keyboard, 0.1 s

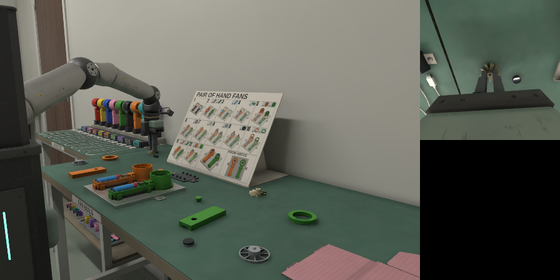R -243 278 1373, 0 100 0, 65 0 -76, 12. Base. Camera 304, 0 18 98, 100 1 0

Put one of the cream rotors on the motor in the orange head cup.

> d1 r10 s9 x12
